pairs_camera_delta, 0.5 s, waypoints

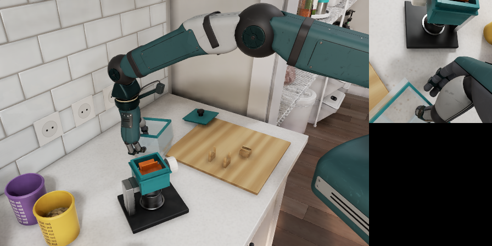R -122 53 925, 21 39 89, -23 91 -34, 29, tips 15 25 124, 21 69 126, 4 69 125. Base. Camera 613, 0 -85 -52

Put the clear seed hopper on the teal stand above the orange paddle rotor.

position x=+0 y=+0 z=+0 rotation rx=+0.1 ry=-0.1 rz=+0.0 grip=-14 thumb thumb_x=+0 thumb_y=+5 thumb_z=+0 index index_x=+0 index_y=-7 index_z=+0 middle middle_x=+0 middle_y=-7 middle_z=+0 | base forward=+0 left=+0 turn_left=+0.0
